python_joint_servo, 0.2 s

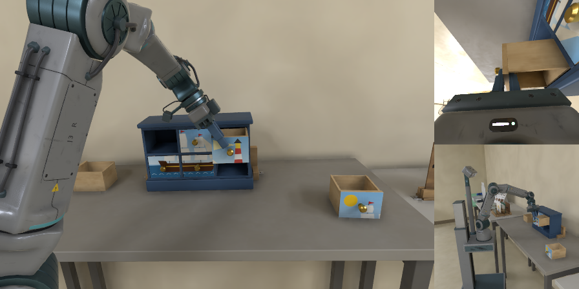R joints 39 20 48 98 -51 70 98, 568 -123 194, 16 -51 -85, 95 30 0, 9. Torso joints 429. Base. Camera -103 -377 416, 88 36 -30, 36 -93 -5
arm.servo_j([0.684, 0.357, 0.841, 1.713, -0.885, 1.218, 1.712])
arm.gripper.move(0.009)
torso.move(0.429)
base.move(0.000, 0.000, 0.000)

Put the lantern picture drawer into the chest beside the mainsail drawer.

arm.servo_j([0.674, 0.365, 0.838, 1.702, -0.890, 1.224, 1.716])
arm.gripper.move(0.000)
